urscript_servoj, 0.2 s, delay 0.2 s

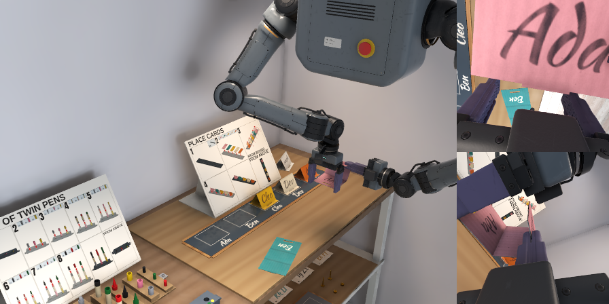R joints 2 30 -69 84 -21 36 -76, 177 74 246, 2 100 0, 23 0 97, 0. L joints -28 28 -59 118 51 -76 12, 93 119 192, -1 1 -100, 0 -100 -1, 89. Torso joints 786. Base. Camera -1274 -601 1004, 70 58 -42, 65 -76 1
servoj([0.0418, 0.5256, -1.2031, 1.4648, -0.3691, 0.6215, -1.3295]) # right
rq_move(254) # right
servoj([-0.4927, 0.4916, -1.0276, 2.0635, 0.8896, -1.3280, 0.2138]) # left
rq_move(14) # left
set_torso([0.786])
set_base([0.000, 0.000, 0.0000])

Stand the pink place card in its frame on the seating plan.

servoj([0.1132, 0.5465, -1.4279, 1.4474, -0.1465, 0.6699, -2.0453]) # right
rq_move(255) # right
servoj([-0.5036, 0.4940, -1.0186, 2.0721, 0.8810, -1.3156, 0.2116]) # left
rq_move(31) # left
